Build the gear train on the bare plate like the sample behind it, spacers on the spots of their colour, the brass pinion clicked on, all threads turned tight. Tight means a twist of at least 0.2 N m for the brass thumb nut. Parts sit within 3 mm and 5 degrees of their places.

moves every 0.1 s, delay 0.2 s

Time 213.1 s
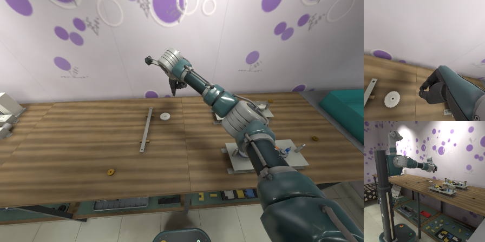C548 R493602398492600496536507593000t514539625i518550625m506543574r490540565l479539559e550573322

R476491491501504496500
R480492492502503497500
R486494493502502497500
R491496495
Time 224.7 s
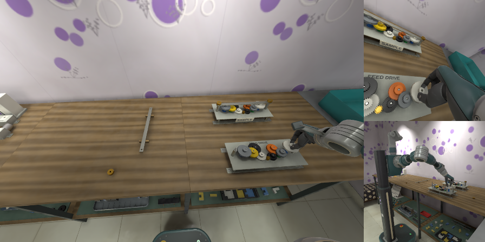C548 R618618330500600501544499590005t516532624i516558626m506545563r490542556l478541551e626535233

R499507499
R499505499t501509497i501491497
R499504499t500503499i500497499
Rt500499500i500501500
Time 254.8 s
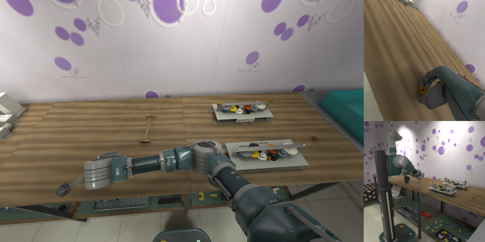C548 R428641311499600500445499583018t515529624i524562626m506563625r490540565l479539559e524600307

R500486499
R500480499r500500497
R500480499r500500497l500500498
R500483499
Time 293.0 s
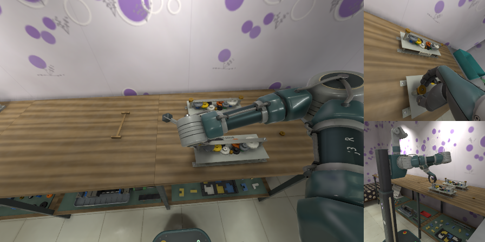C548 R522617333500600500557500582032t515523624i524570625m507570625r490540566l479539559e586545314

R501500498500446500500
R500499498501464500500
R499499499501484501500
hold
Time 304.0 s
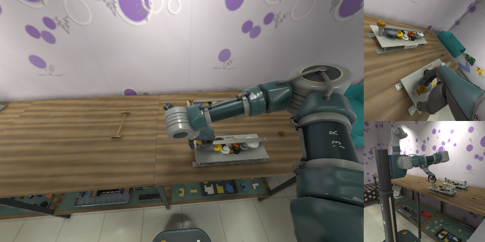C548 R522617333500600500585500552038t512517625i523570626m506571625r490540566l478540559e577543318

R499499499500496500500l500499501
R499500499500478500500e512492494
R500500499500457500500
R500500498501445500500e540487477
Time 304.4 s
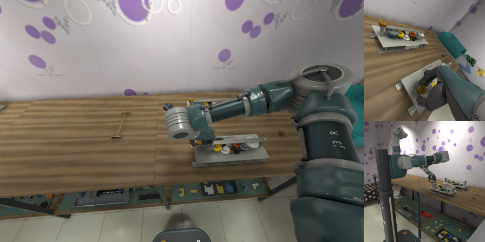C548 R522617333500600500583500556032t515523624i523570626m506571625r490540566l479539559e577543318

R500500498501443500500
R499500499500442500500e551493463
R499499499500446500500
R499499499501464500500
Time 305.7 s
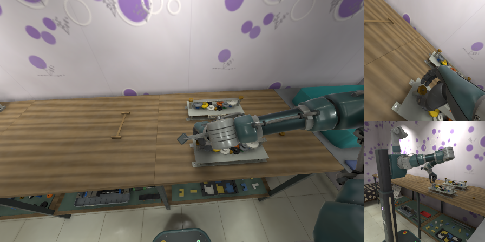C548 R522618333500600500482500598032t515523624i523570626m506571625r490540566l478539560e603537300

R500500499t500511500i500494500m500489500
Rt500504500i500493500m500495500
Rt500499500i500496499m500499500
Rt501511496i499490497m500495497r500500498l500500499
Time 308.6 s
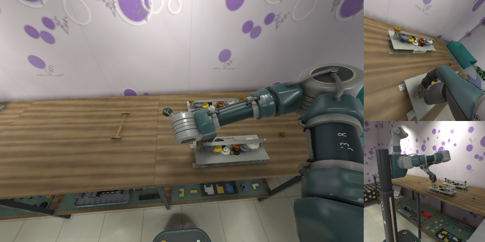C548 R522618334500600501572499569000t527549618i522556624m506560624r490543556l478542551e581542315

Rt493499501i500495498m500494497r500499502l500499501
R500499492t490486505i501506501m501504500r500498505l501499503
R500500493t489476506i501513501m500510501r500496507l501498507
Rt488472506i501513501m500511501r500498507l500499505
R500501494t486468506i500509500
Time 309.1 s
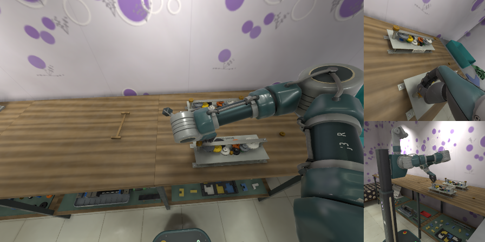C548 R522618333500600501573499568000t529548618i523558625m506560624r490542558l478541552e581542315

Rt484466505r500501503l500500502
Rt482475502r500500502
Rt495499500
Rt501509500l500500501
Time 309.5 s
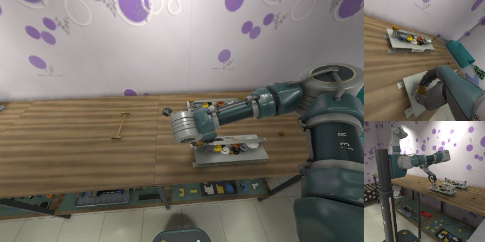C548 R522617333500600500573500569039t515516624i524570625m506571625r490540565l478540558e581542316

Rt505511500
Rt503507500
Rt502503500
hold
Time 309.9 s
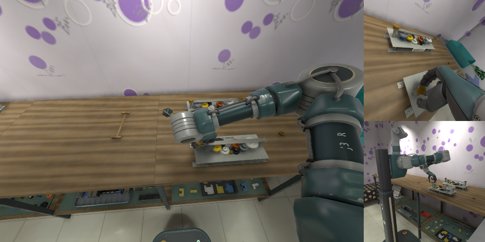C548 R522618333500600500572500569035t513520624i524570625m506571625r490540566l478539559e581542316

R500495499
R502486499
R511481502500498500500e517486489
R527484506500493500500e536486477
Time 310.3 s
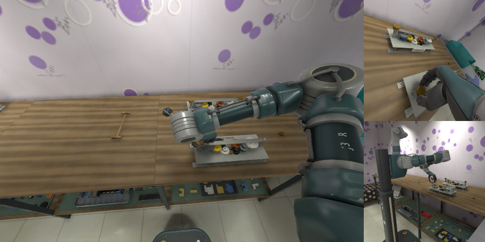C548 R522617333500600500572500569033t515523625i524570625m506571625r490540566l478540559e581542316

R543491510501488500500e552493464
R553498512501484500500e560501453
R557502513500483500500e562507444
R557504514500482500500m500499500e557511438
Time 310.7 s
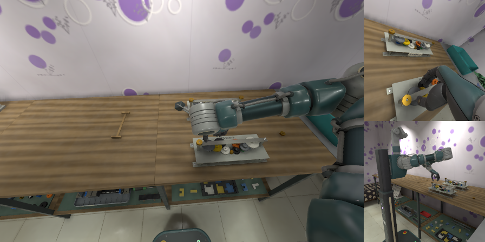C548 R535611336500600500564500577033t515523625i524570625m506571625r490540566l478540559e593537308

R557504514501483499500
R557504514501483499500
R558504513500483499500
R558505514500483500500
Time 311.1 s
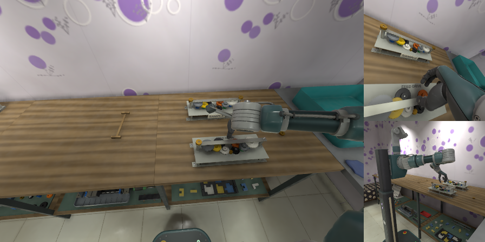C548 R558613342500600500544500590032t515523625i524570625m506570625r490540566l478540559e615541284

R558505514501483500500
R557504514501483500500
R557504513501483499500
R557503514501483499500
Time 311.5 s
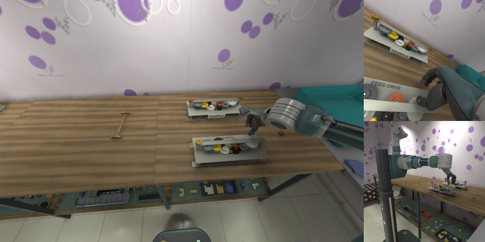C548 R584615349499600500518501598032t515523624i524570625m506570625r490540566l478540559e627550258

R558504514501483500500
R557504514500483500500
R557505513500482499500
R556505513500482499500
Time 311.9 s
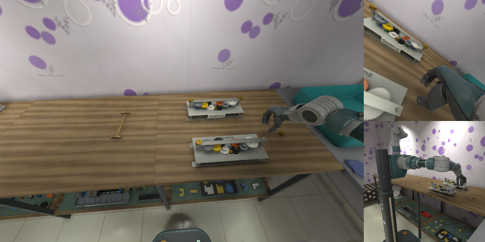C548 R605617354499600500498500600032t515523625i524570625m506570625r490540566l478540559e628553252

R554507513501483500500
R548509512501484500500
R536518509502488499500
R520531505
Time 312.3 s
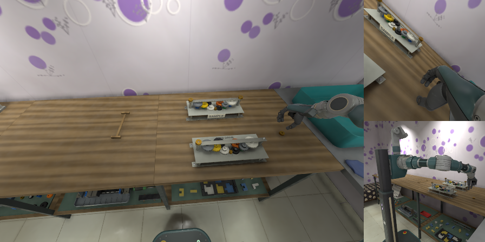C548 R628620360499600499475501597032t515523624i524570625m506570625r490540566l478540559e627552257

R508536501
R501530499
R499518499500500500500
R498508499
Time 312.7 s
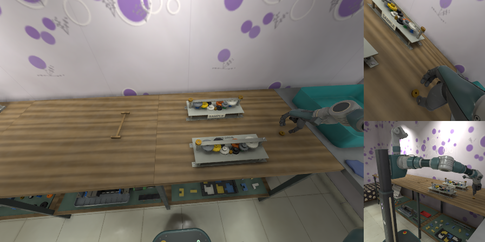C548 R636632362500600500467500595032t515523624i524570625m506570625r490540566l478540559e624553266

hold
hold
hold
hold
hold
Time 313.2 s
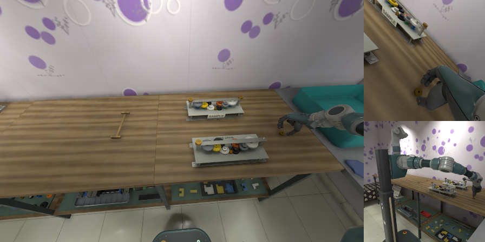C548 R636636362500600500467500595032t515523624i524570625m506570625r490540566l478540559e623555268

R498497498
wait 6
R499505498
R500512498
R500515498
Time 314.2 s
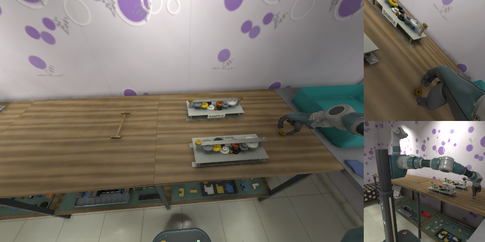C548 R636635362500600500467500595032t515523625i524570625m506570625r490540566l478540559e624554268

R499512499t500503500i500498500m500497500
R499507499t500505500i500496500m500495500
R499503499t500505500m500495500
Rt500505500i500496500m500495500
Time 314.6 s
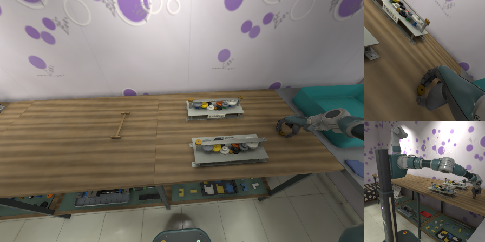C548 R636641362500600500467500594031t515523625i524570625m506569625r490540566l478540559e623556270

Rt500505500i500496500m500495500
Rt500505500i500496500m500495500
Rt500501500i500496500m500497500
Rt500504499i500499500m500498499
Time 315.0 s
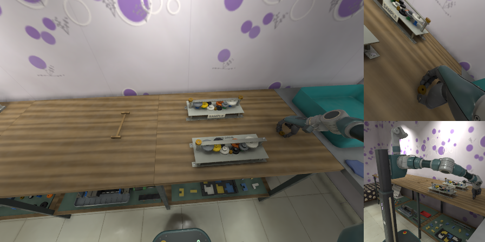C548 R637642362500600500467500595021t515528625i524565625m506563626r490540566l478540559e623557270

Rt500509497i499498499m500497498r500500498l501500499
Rt501514496i499496498m500495497r500500497l501500497
R498495498
R497486498i499495499m500494498r500500497
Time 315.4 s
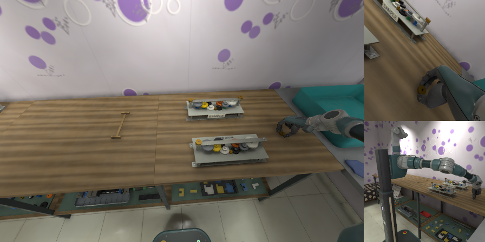C548 R637642362500600500467500594018t515529624i524564625m506562625r490540565l479540559e623557271

R493477496501498500500r500500497l501500498
R486473491500495500500l501501498
R480474489500490500500r500500497l500501498
R479479488500485500500
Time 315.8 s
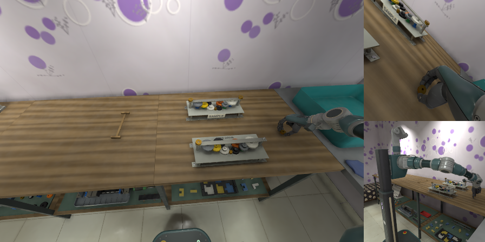C548 R635636361500600500466500594018t515530624i523564625m506562625r490540561l479540555e624554266

R479483489500482500500i500494498r500501497l500500498
R478484488500480500500
R475483487500480500500r500501498l500501498
R473483485500480500500
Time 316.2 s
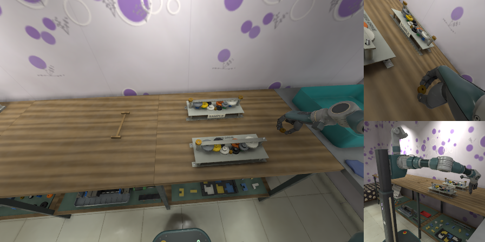C548 R628629357500600500450500587018t515530624i523564625m506562625r490540559l479541554e625554263

R472483485500480500500
R473483485500480500500r499501499l500501499
R473483485500481500500
R472483485500481500500
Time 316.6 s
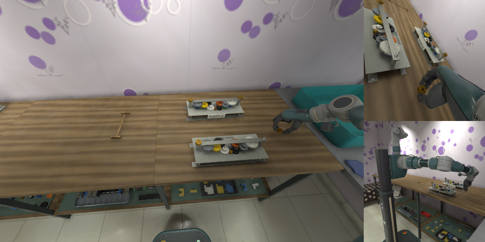C548 R618623352500600500428500569017t515530624i524564625m506562625r490541557l478541552e626553260

R472484485500480500500r500502499
R473484486500480500500
R475486486500480500500
R477487487500481500500
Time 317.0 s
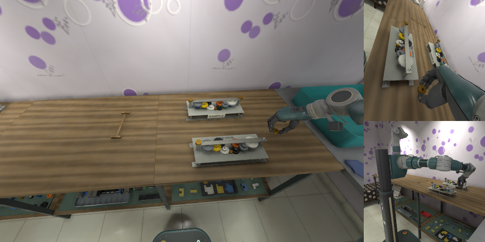C548 R606616346500600501410500544017t515530624i524564625m506562625r490543556l478542551e626552258

R479490489499481500500
R481493490499483500500
R483497491500487501500
R485503491
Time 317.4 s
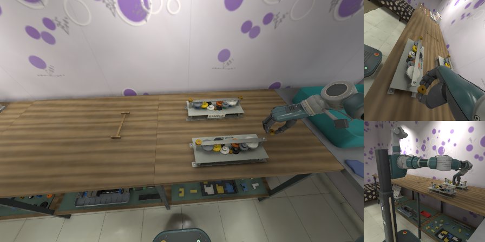C548 R598611342500600501402500521017t515530624i524564625m506562625r490543556l478542551e626552260

R489505493
hold
R498500498
Re499495503
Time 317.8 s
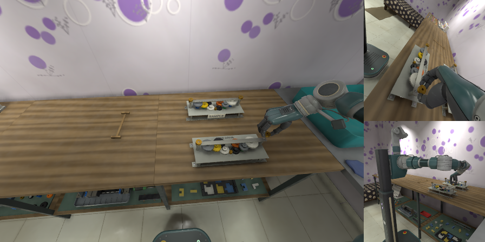C548 R593612339499600501400499510017t515530624i524564625m506562625r490543556l478542551e626552260

hold
hold
hold
hold
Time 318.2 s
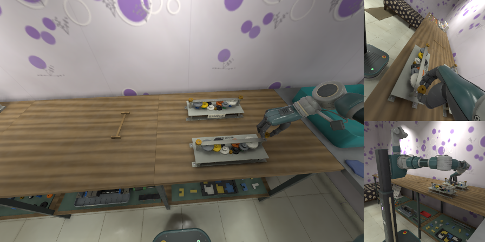C548 R592612339499600500401499510017t515530624i524564625m506562625r490543556l478542551e626552260

hold
hold
R500500499
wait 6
R500502499499500500500
R500505498
R500507498
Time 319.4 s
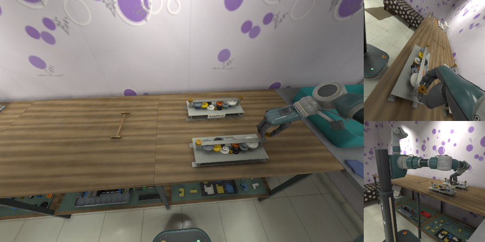C548 R593612339499600500401499510017t515530624i524564625m506562625r490543556l478542551e626552260

R500506498
R499503499e499497502
R499501499t502511497
hold
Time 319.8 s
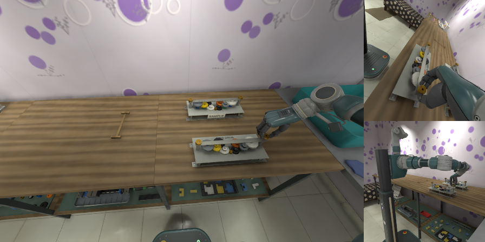C548 R593615339499600499401499510017t515530624i524564625m506562625r490543556l478542551e626552261

hold
hold
hold
hold
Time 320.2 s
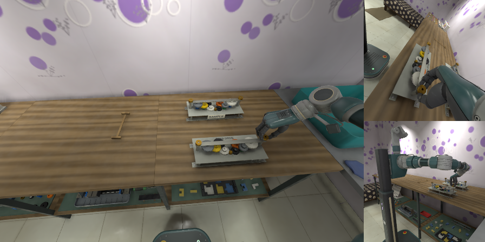C548 R593616339499600499401499510017t516530624i524564625m506561625r490543556l478542551e626552261

hold
R500501498
R501503498501504499500
R501504498500523499500
R501502497500543499500e507507461
R500500497500552500500
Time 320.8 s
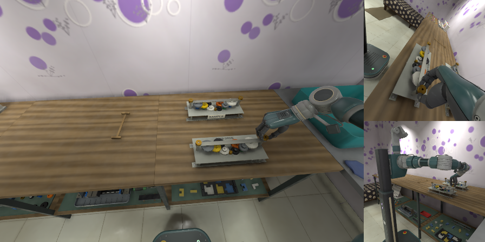C548 R593617339499600500401499512017t516530624i524564625m506562625r490543556l478542551e626552260

R500499497500550500500
R500500498500546500500
R500500498500543500500t502509498i498492498m499492497
R500500498500541500500
